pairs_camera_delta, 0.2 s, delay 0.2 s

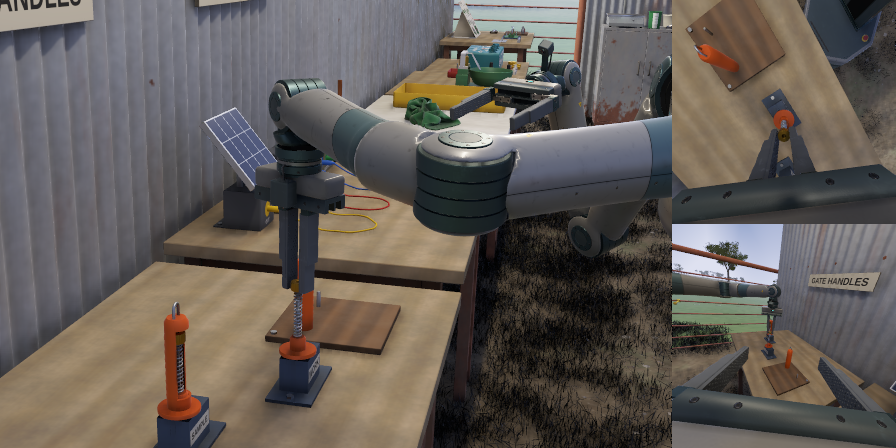R 282 -202 1678, -70 39 -60, -70 -22 68, 128. L -55 84 1290, -2 96 28, 80 19 -57, 20. Base. Camera 627, 2 -96 -29

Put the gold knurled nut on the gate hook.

R: position x=+0 y=+0 z=+0 | L: position x=+0 y=+3 z=+1 rotation rx=-0.9 ry=+56.2 rz=+16.5 grip=-8 | base forward=+0 left=+0 turn_left=+0.0
